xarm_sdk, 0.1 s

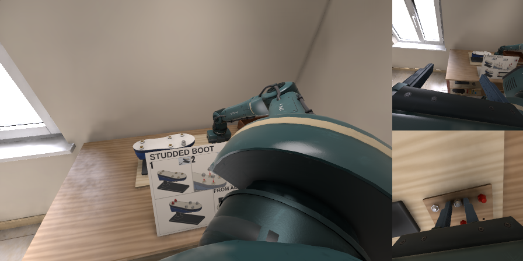R 342 -619 38, 1 1 -100, -69 -72 -1, 28. L 266 311 600, 64 -62 -45, -74 -66 -13, 110. Base. Head -54 38. Camera 80 -70 632, 46 -64 -62, -81 -59 0
right.set_servo_cartesian([342.2, -618.7, 37.8, -179.3, 0.0, -43.6])
right.set_gripper_position(218)
left.set_servo_cartesian([266.5, 310.6, 600.2, -163.8, -62.1, -62.4])
left.set_gripper_position(850)
base.move(0.0, 0.0, 0.0)
head.move(-54.0, 38.0)

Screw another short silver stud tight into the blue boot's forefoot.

right.set_servo_cartesian([342.6, -619.1, 37.8, -179.3, -0.1, -43.5])
base.move(0.1, 0.1, 0.0)
